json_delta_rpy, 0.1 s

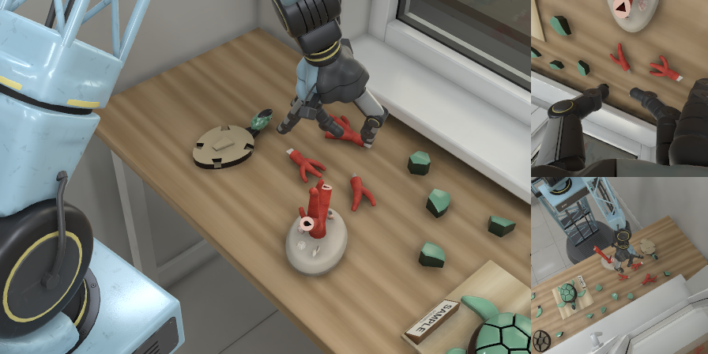R 701 7 148, 26 -22 -94, -12 96 -25, 36, tips 0 -31 176, 30 122 159, 0 28 178, -30 124 157. Base. Camera -104 -457 945, 55 45 -71, 64 -77 1

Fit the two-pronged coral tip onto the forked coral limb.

{"arm": {"position": {"x": 2.6, "y": -1.6, "z": -3.4}, "rotation": {"roll": 1.1, "pitch": 1.0, "yaw": 3.4}, "grip": 0.24}}
